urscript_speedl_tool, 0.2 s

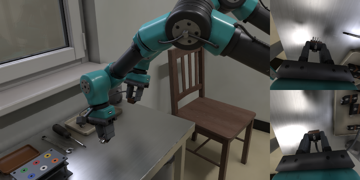R -20 429 890, -23 94 -26, -85 -6 53, 31. L -120 486 707, 15 97 -19, -75 24 62, 31. Camera 1313, -1 41 91, 100 3 0

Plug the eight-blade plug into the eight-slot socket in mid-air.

speedl(in_tool([0.009, 0.001, 0.004, 0.00, 0.00, 0.00]), a=5) # right
rq_move(255) # right
speedl(in_tool([-0.067, 0.011, -0.036, -0.29, -0.28, 1.79]), a=5) # left
rq_move(255) # left
